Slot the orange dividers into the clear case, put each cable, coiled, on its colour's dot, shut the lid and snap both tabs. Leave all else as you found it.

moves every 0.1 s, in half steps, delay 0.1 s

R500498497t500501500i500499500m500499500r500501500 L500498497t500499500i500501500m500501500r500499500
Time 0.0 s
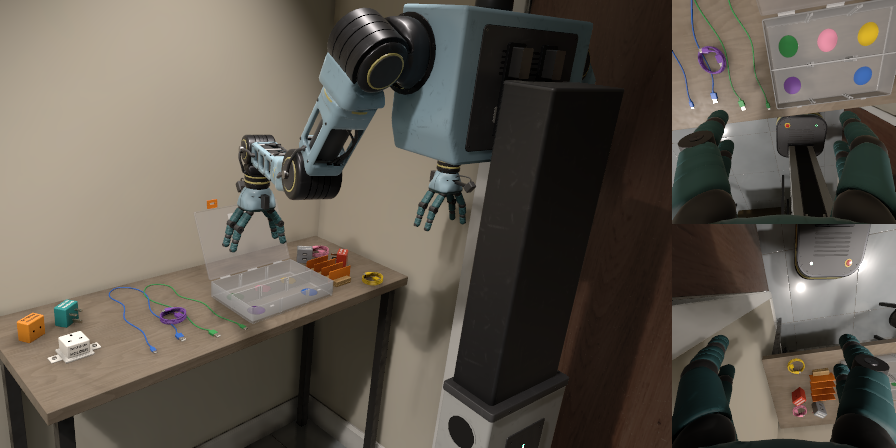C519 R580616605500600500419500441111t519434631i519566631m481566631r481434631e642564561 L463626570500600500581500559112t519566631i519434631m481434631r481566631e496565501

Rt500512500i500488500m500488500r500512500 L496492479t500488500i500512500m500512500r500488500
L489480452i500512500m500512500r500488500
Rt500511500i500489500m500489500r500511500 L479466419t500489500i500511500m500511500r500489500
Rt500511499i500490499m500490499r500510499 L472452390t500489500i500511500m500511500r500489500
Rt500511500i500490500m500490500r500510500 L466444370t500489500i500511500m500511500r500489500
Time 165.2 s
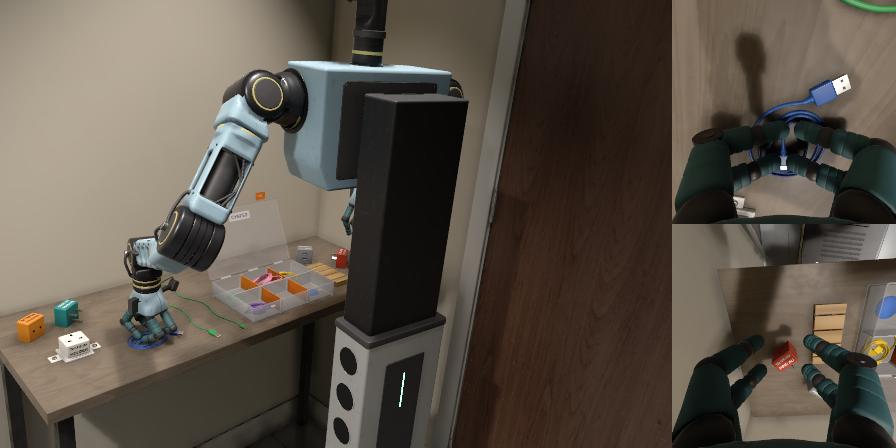C519 R531643650500600500426500433040t519472631i519528631m481528631r481472631e564605584 L409679536500600500589500454003t519516607i519497607m481490608r481510608e448592479

L501502499500440500500
L501502499500420500500m500504499
L501502499500404500500t500499500i500501500
L501504499500386500500
L501504499500372500500t500499500i500501499m500504499r500497499
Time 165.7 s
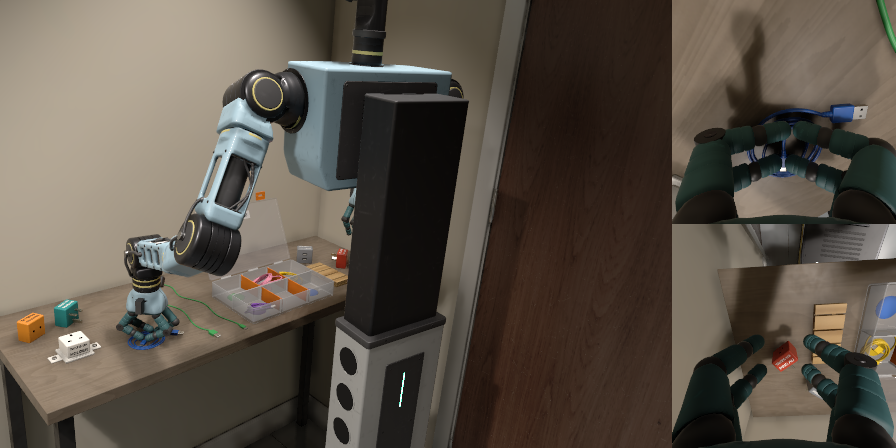C519 R531643650500600500426500433040t519472631i519528631m481528631r481472631e564605584 L409679536500600500600500509000t519515607i519498607m481491607r481509607e456597483

L503504497500362500500t500499500i500502499
L504504499500356500500m500505498r500496498
L504504499500354500500t500498499i500502498
L504504499500354500500i500502498m500506497r500495497e560520567
L504504499499354501500t500498499i500503498m500507497r500494497
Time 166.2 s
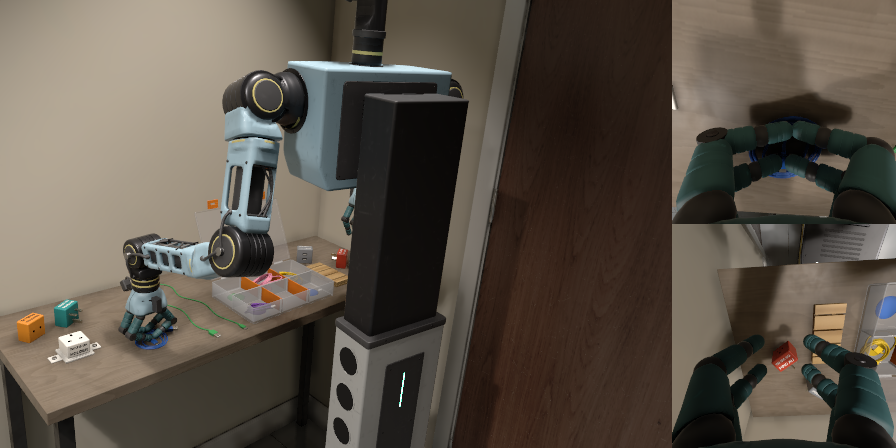C519 R531643650500600500426500433040t519472631i519528631m481528631r481472631e564605584 L409679536501600500555499584000t519513607i519500606m481491607r481509607e467602492

L504504499499354501500t500499500i500501500m500505498r500496498
L503504500499356501500t500502501i500497502m500501500r500500501
L503504500499362501500e539504576
L503504500499372501500t500502501
L501504499499386501500t500499500i500502499m500504499r500497499
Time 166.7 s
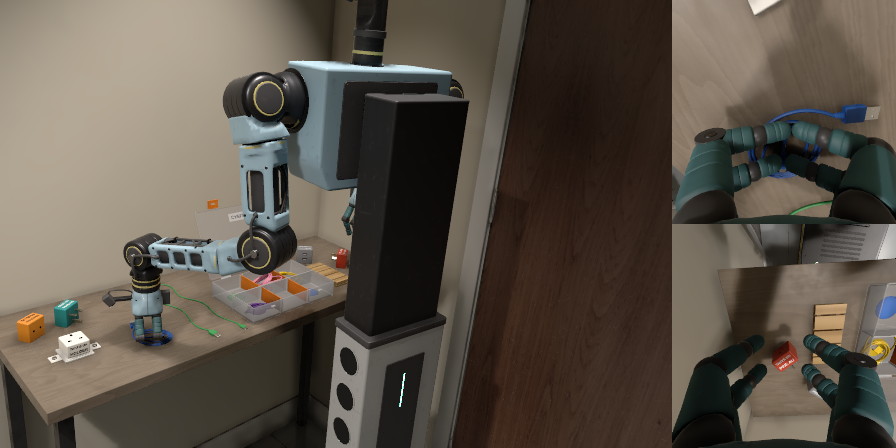C519 R532643650500600500426500433040t519472631i519528631m481528631r481472631e564605583 L409679536500600501458500591001t519515607i519498607m481490607r481509607e477604508

L500504500499402501500t500496498i500506496m500508496r500493496e512500537
L499504499499420501500t500495497i500507495m500509495r500492495e506500519
L499504499499438501500i500505496e500500503
L499504499500454500500i500504497
hold
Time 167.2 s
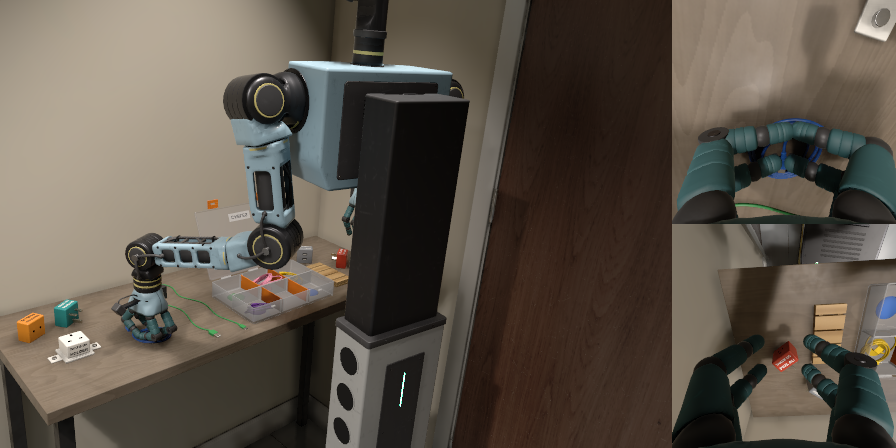C519 R532643650500600500426500433040t519472631i519528631m481528631r481472631e564605583 L410679536500600501412500547000t519513606i519501605m481490607r481508607e480604516

Lt500499500i500501500m500506498r500495498
Lt500502502i500497503m500502501r500499501
Lt500503501i500496502
L499500499500500500500
Lt500501500i500499500m500503500
